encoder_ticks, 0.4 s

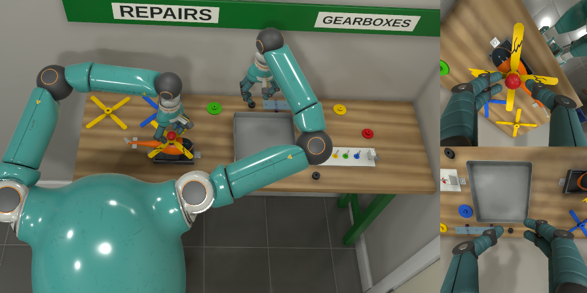R joints 150 109 -93 102 110 -110 -64, 424 -440 201, 0 0 -100, 0 100 0, 33, tips 0 -26 145, 12 25 146, -12 25 146. L joints 142 16 -73 87 -71 92 -123, 348 -173 124, 0 -1 -100, -70 72 -1, 38, tips 0 28 146, 12 -27 147, -12 -27 147. Torso joints 323. Base. Camera -440 -170 1342, 51 -10 -85, -9 -99 7
3757,3289,986,3207,3296,793,1319,33,0,-26,145,12,25,146,-12,25,146,3667,2235,1218,3036,1235,3095,645,38,0,28,146,12,-27,147,-12,-27,147,323,0,0,2048

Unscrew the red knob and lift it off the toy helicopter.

3757,3289,986,3207,3296,792,1319,33,0,-26,145,12,25,146,-12,25,146,3649,2227,1233,3038,1214,3111,421,39,0,28,146,12,-27,146,-12,-27,146,323,0,0,2048
